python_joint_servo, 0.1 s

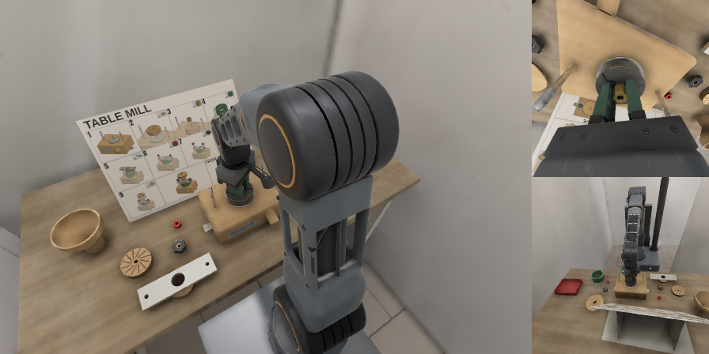R joints 4 7 125 0 48 144, 412 -27 122, 1 0 -100, -53 85 -1, 20. Torso joints 488. Base. Camera 7 127 662, 56 -33 -76, -51 -86 0
arm.servo_j([0.075, 0.130, 2.174, -0.006, 0.829, 2.511])
arm.gripper.move(0.020)
torso.move(0.488)
base.move(0.000, 0.000, 0.000)

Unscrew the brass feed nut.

arm.servo_j([0.076, 0.131, 2.172, -0.005, 0.830, 2.510])
arm.gripper.move(0.000)
